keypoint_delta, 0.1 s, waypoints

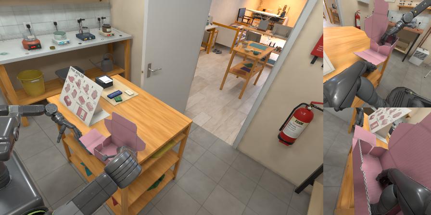R -138 941 678, 0 100 1, -30 -1 95, 71, tips 15 2 124, 21 88 125, 4 89 125, -13 89 122, -28 91 108. L -476 919 788, 14 72 -68, -97 -5 -25, 96, tips 15 12 123, 21 -105 124, 4 -106 125, -13 -107 122, -28 -104 102. Base. Camera 1807, 7 60 79, 99 -11 0

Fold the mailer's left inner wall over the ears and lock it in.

R501510497497501506500499497t500502501i500500500m500498500r500500500 L517463491509535534512496509t500500500i500501500m500500500r500501500l500502501 B500500500
